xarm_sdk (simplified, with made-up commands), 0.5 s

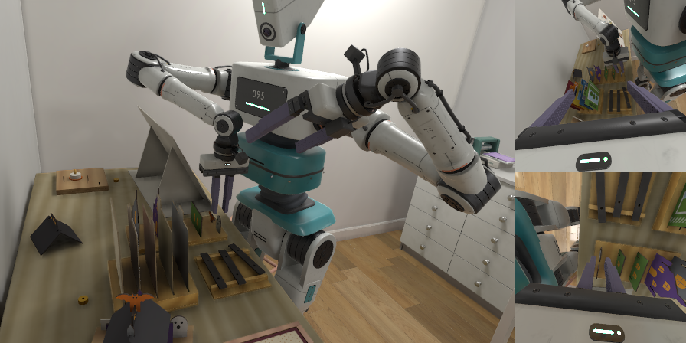R 243 -14 914, -2 -7 -100, 96 -29 0, 22. L 323 258 1204, 9 -79 -61, -96 9 -26, 128. Base. Camera 830 729 1398, -65 -67 -36, -74 67 10
right.set_servo_cartesian([243.2, -13.7, 913.8, -179.9, 4.2, 73.3])
right.set_gripper_position(143)
left.set_servo_cartesian([323.3, 257.9, 1204.4, -157.1, -48.6, -112.6])
left.set_gripper_position(850)
base.move(0.0, 0.0, 0.0)

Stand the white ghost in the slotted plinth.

right.set_servo_cartesian([243.4, -13.2, 871.9, -179.9, 4.2, 73.2])
base.move(0.2, 0.0, 0.0)
